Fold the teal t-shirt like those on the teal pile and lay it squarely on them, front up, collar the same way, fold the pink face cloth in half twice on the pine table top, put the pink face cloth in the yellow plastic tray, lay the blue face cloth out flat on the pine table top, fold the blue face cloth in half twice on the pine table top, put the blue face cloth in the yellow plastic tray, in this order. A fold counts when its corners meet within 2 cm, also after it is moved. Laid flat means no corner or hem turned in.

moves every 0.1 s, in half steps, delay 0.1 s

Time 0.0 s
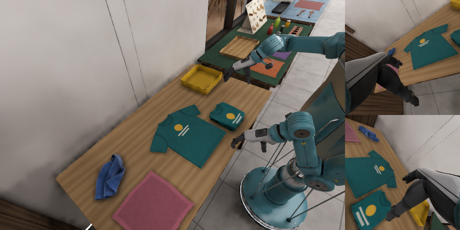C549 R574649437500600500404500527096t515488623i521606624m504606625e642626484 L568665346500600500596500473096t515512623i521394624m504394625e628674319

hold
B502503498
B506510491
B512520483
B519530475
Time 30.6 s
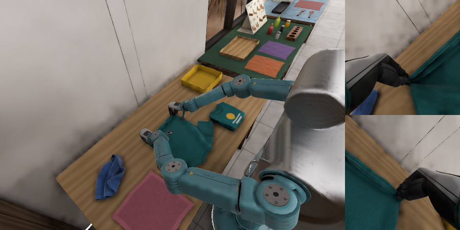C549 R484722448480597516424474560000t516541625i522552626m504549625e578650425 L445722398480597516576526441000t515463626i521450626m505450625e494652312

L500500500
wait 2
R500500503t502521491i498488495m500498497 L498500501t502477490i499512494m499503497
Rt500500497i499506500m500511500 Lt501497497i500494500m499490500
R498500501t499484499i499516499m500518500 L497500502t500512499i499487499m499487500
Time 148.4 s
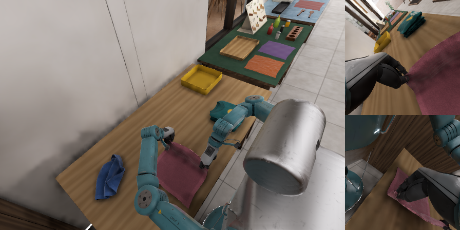C549 R528707346500600500430500428000t514540625i521549625m503552626e596673413 L480707384500600501448500415000t518458623i522443625m504447624e472661294

R477488470500492500500 L475488468499508498500
R477490467500492500500 L475490468500508500500
R476492466500492500500 L476494466500510500500
R473494465498492501500 L473496465500510500500
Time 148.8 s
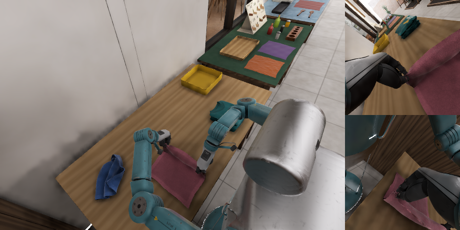C549 R523704339500600501435500424000t514540625i521549625m503552626e585674411 L475704377500600501443500418000t518458623i522443625m504448624e468661289

R473500465498490501500 L473500465500508500500
R475504464500490500500 L474502467500508500500
R476506466500492500500e457500480 L474506467499508498500
R474508467500492500500e461500479 L474510467499508498500
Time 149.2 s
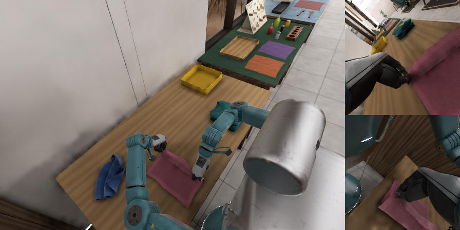C549 R518705331500600500440500420000t514540625i521549625m503552626e575675406 L470704369500600501438501422000t518458622i522443625m504448624e465662283

R475512468500492500500 L475514468498508501500
R478514469500492500500 L475514468498508501500
R480518470500492500500 L478516472500508500500
R479518473498494501500 L479518473500506500500
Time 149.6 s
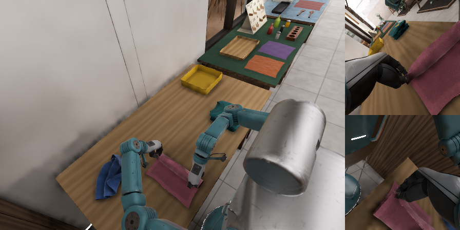C549 R513707324500600500445500416000t514540625i521549625m503552626e567676401 L464707362500600500433500426000t518458622i522443625m504448623e464663279

R480520475498494501500 L480522475500506500500
R483522475500494500500 L483522475500506500500
R484522479500494500500 L484522479500506500500
R485522481 L485524481500506500500
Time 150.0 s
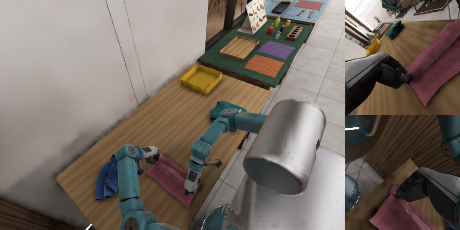C549 R509712319500600500449500414000t514540625i521549625m503552626e563678396 L460712357500600501430500429000t518458622i522443625m504448623e463665276

R488524484500496500500 L488524484e498502494
R489524486501496502500 L489522486500504500500
R490522487 L490522487
R491522489500498500500 L491524489498502501500
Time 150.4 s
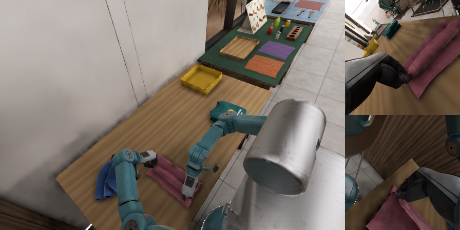C549 R506717316500600500451500413000t514540625i521549625m503551626e560680393 L458717354500600501427501431000t518458622i522443625m504448623e463666274

R495520491500496500500 L493520491498502501500
R495518491 L495518491
R495518494 L495518494500502500500
R496516495 L496516495
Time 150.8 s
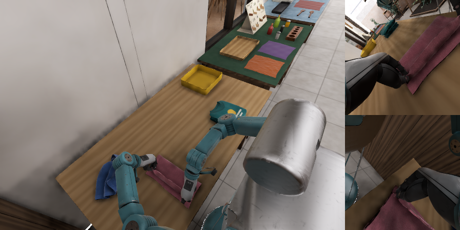C549 R505721314500600500453500412000t514540625i521549625m503551626e560682390 L456721352500600500427500432000t518458622i522443625m504448623e463668273

R499510498 L499508498
hold
L500500500
hold
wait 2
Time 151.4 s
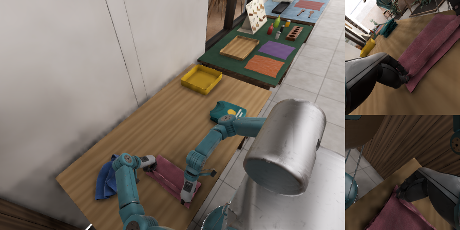C549 R504723313500600500453500412000t514540625i521549625m503552626e560683390 L456723351500600500426500432000t518458622i522443625m504448623e464668273

Rt504519491i499491495m501496496 Lt499487494i498511495m500500499
Rt502499498i500509500m501510500 Lt497505500i499497499m500489501
Rt501484500i500518501m501516500 Lt497518502i499487500m500484502
Rt502481500i500521500m501514499 Lt497521502i499486500m500483502
Rt502483501i500516500m500512500 Lt499517502
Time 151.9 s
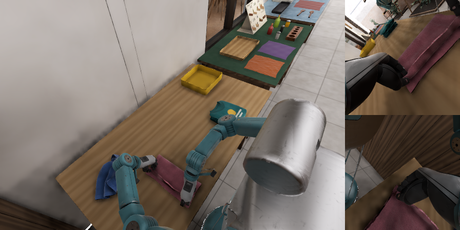C549 R504723313500600500453500412014t514533624i521561625m504563625e560683390 L456723351500600500426500433017t516467623i521436625m504436625e464668273

Rt500493500i500507500m500506500 Lt500507500i500496500
Lm500499500
hold
R500498500t500501500i500499500
L501498502
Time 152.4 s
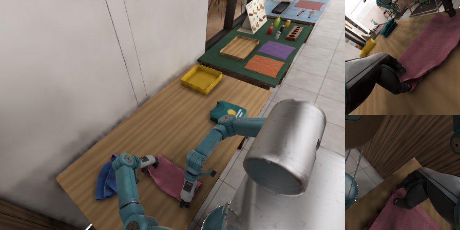C549 R504723313500600500453500412034t515522624i521572625m504571625e560683390 L456723351500600500426500433034t515478624i521429625m504429625e464668273

R500498500
R500498500 L500498500
R500496500 L500496500
R501494502 L500494500
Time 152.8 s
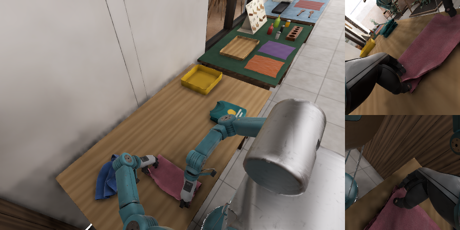C549 R504722313500600500453500412033t515523624i521571625m504571625e560683390 L456722352500600500426500433034t515478624i521429625m504429625e464668273

R501484502 L499484498500498500500
R500472503500504500500 L499472498500496500500
R498464501500506500500 L496464498500494500500
R498464504500508500500 L496464495500492500500
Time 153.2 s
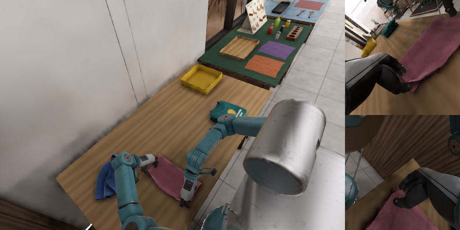C549 R504719314500600500452500412033t515523624i521571625m504571625e559681390 L456719351500600500427500431034t515478624i521429625m504429625e463667272

R500470510500510500500 L495470494500490500500
R502478519500510500500 L494478492502490499500
R506482531500512500500 L492484493500488497500
R509486541499512498500 L491486492499486498500
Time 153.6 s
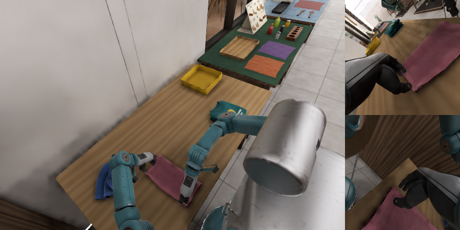C549 R504712316499600500446500416033t515523624i521571625m504571625e559679392 L455712350500600501432500427034t515478624i521429625m504429625e461665269

R513488553500514500500 L490486490500486500500
R515490562500514500500 L487488487500486500500
R518494572500516500500 L486494485500484500500
R518496572500516500500 L486496485500484500500
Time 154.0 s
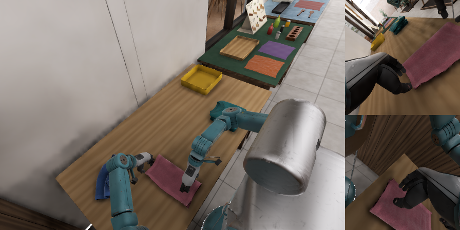C549 R507710327499600500438500422033t515523624i521571625m504571625e567678399 L453709348500600500440500420034t515478624i521429625m504429625e460664264

R513498546500510500500
L498500497
R500500500 L500502500500500500500
L500500500
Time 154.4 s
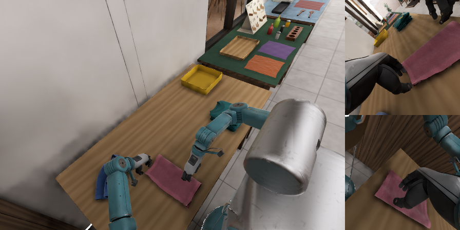C549 R510709337499600500432499427033t515523624i521571625m504571625e575677405 L451709346500600500446500416034t515478624i521429625m504429625e459664261

R500502497t500502500i500497500m500498500 L501500502t500498501i500502501m500503500
R498508481502498499500t500508500i500491500m500492500 L503508508500502500500t500493501i500507501m500509500e499496508
R496514462500494500500t500502500i500498500m500499500 L507516515500506500500t500497500i500503500m500502500
R494516454500492500500t501511498i500493498m500497499 L509520518500506500500t500491498i500506498m500504499
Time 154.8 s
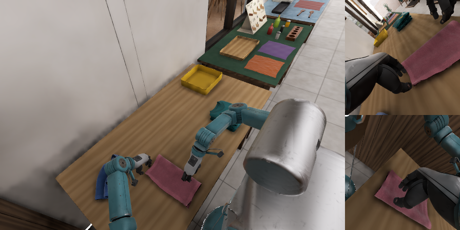C549 R510710335500600500433500426028t515525624i521568626m504568625e573677404 L451710347500600500445500416030t515476625i521431626m504432626e459664262

R496516455500494500500t500502500i500496500m500496500 L509520518500506500500t500497500i500504500m500503500
R498518458500494500500t500502500m500496500 L509520515500506500500t500497500i500504500m500505500
R496518462t499501501i500498501m500496501 L508518514500506500500t500498500i500503500m500504500
R496516465500496500500t500501500i500499500m500499500 L507518512t500497499i500503499m500501499
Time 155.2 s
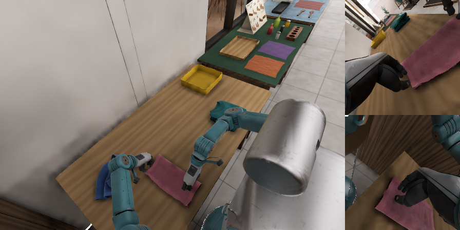C549 R509713325500600500436500423017t515531624i521562625m504564625e568680399 L453714350500600500442500419019t515470624i521437625m504437625e461666267

R497516470500496500500t501509498i499493498m500497499 L506518511500504500500t501488496i500508497m500504498
R496518475t500501500i500499500m500498500 L505518509t499500500i500499500m501500500
R497518480500498500500t500504499i500497499m500498499 L502518506t500496499i500502500m500502500
R498516484t500508498i500495498m500496499 L501518504t501491497i500505498m500503499
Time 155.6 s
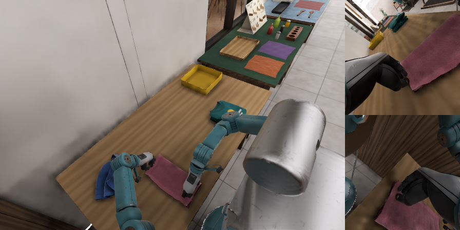C549 R508717319500600500438500421008t516536623i521557625m504561625e565683394 L454718353501600500439500421007t516463622i521442623m504440624e462667270

R497516487t500498501i500502500m500500501 L501516504t502485495i499510497m500506498
R497518490i500504501m500501501 L502516503t499506502i500496501m500499501
R497518490 L502516503t499504502i500498501m500499501
R497518490 L501516502t499510504i501495502m500496502
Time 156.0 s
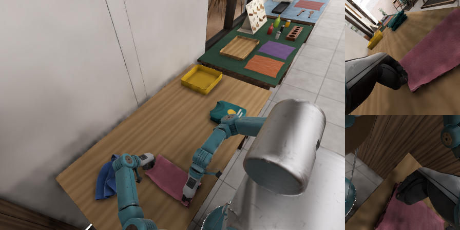C549 R507721316500600500439500421008t516536624i521558624m504560625e564685392 L454721354500600500439500421000t516457621i521445623m504444623e463669271

R498518491 L501514502
R498518494 L501514502
R500516497 L501512502
R500510500 L500508500
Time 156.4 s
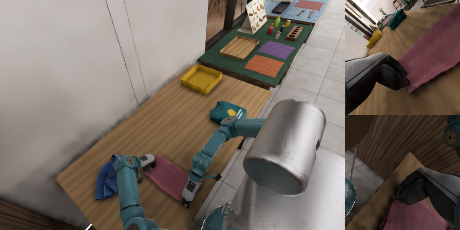C549 R507725314500600500439500421012t515533624i521560625m504561625e564687390 L455725354501600500439500421012t515467625i521440625m504440625e464670272

R500504500
Li499498501m500499500
hold
Rt499497500i500504501m500503500 Lt500503500i499496501m500497501
R499502498t499490500i500511501m499510500 L497504500t500509499i500489500m500490500
R496502495t500485499i500516500m499515500 L495504496t500515499i500483500m500485500
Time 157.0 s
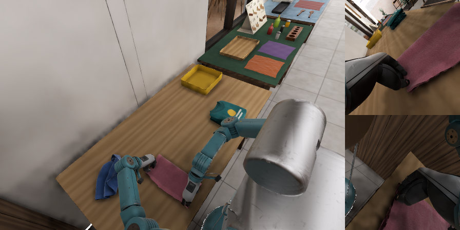C549 R507726314500600500439500421012t515533624i521560625m504560625e564687390 L455725354500600500439501421012t515467624i521440625m504440625e464670272

R495502496t500485500i500515500m499515501 L495504494t500517499i500482500m500485499
R496502495t500488500i501512500m500512501 L495504494t500515500i500485500m500489500
R495502494t500492500 L496504495
R495502494t500499500 L496504495t500496501i500499501m500500501
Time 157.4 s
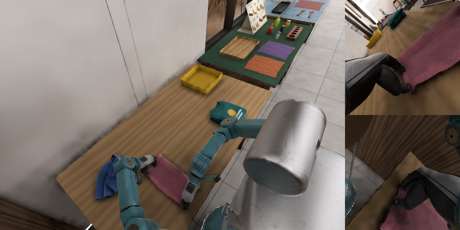C549 R506726313500600500439500421041t515519624i521575625m504574625e564687389 L454725353500600500439501421042t515481623i521425625m504424624e464670271

R495502494t501509500i500496500m500498500 L496504495t501484499i500509500m500506500
R496502495t501518498i499489499m500494500 L496504495t502474496i500516498m500510499
R498502497t502526494i499483497m500491498 L496504495t502471492i500520496m500511498
Rt502523493i499485496m501492498 Lt501483495i500513497m500507498
